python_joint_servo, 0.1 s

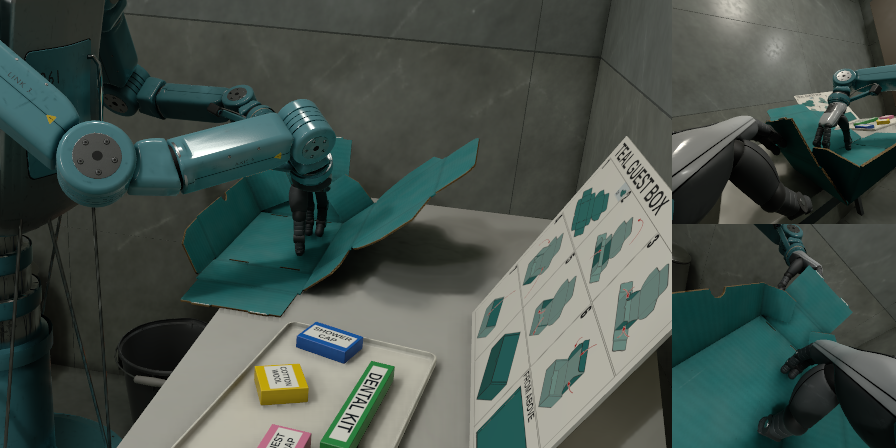R joints 56 3 -42 66 60 -78 -51, 532 23 17, 1 0 -100, 4 100 0, 69, tips 14 6 124, 21 89 125, 3 91 124. L joints -6 40 0 114 98 -31 -28, 453 218 71, 29 -69 -66, -83 17 -54, 74, tips 15 -3 124, 22 -93 126, 4 -91 125. Torso joints 268. Camera 746 -1101 456, -14 93 -34, 98 17 7
right.servo_j([0.982, 0.052, -0.730, 1.160, 1.048, -1.359, -0.888])
right.gripper.move(0.069)
right.move_thumb(0.014, 0.006, 0.124)
right.move_index(0.021, 0.089, 0.125)
right.move_middle(0.003, 0.091, 0.124)
left.servo_j([-0.103, 0.706, 0.008, 1.996, 1.702, -0.539, -0.488])
left.gripper.move(0.074)
left.move_thumb(0.015, -0.003, 0.124)
left.move_index(0.022, -0.093, 0.126)
left.move_middle(0.004, -0.091, 0.125)
torso.move(0.268)

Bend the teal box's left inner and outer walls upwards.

right.servo_j([0.968, 0.050, -0.744, 1.123, 1.032, -1.344, -0.908])
right.gripper.move(0.072)
right.move_thumb(0.015, 0.004, 0.124)
right.move_index(0.021, 0.090, 0.125)
right.move_middle(0.004, 0.092, 0.125)
left.servo_j([-0.152, 0.743, 0.063, 1.954, 1.754, -0.576, -0.436])
left.move_index(0.022, -0.092, 0.126)
torso.move(0.267)
